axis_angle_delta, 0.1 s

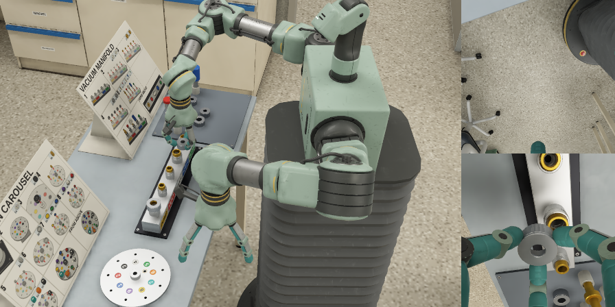R 443 -164 991, 0 -1 -100, 62 -79 1, 32, tips 0 -24 146, 20 12 146, -21 12 146. L 326 359 1162, 0 0 -100, 0 -100 0, 142, tips 0 82 147, 71 -41 147, -71 -41 147. Base. Camera 298 1178 2190, 0 -73 -68, -100 -1 1

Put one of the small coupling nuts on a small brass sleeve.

right position: 2.0 5.2 0.0; rotation: 0.00 0.01 1.00 13.0; gripper: 1.6; thumb: 0.0 0.7 -0.3; index: -1.0 -0.5 -0.4; middle: 1.0 -0.6 -0.4
left position: 0.0 0.0 0.0
base: 0.0 0.0 0.0
